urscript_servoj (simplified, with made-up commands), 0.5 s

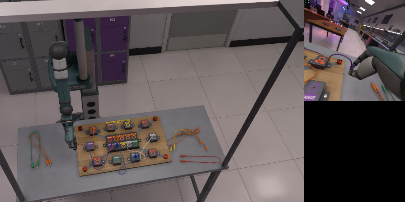R joints -89 43 119 -35 23, 47 582 110, -23 33 -92, 34 91 24, 0, tips 13 36 124, 16 58 125, 6 44 64. Torso joints 744. Base. Camera 23 1654 1846, -23 -60 -77, -96 25 10
servoj([-1.5460, 0.7427, 2.0693, -0.6149, 0.4099])
rq_move(254)
set_thumb([0.013, 0.036, 0.124])
set_index([0.016, 0.058, 0.125])
set_middle([0.006, 0.044, 0.064])
set_torso([0.744])
set_base([0.000, 0.000, 0.0000])

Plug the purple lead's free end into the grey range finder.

servoj([-1.6556, 0.7428, 2.1397, -0.6385, 0.7714])
rq_move(255)
set_thumb([0.015, 0.042, 0.122])
set_index([0.017, 0.052, 0.124])
set_base([0.000, 0.000, 0.0004])
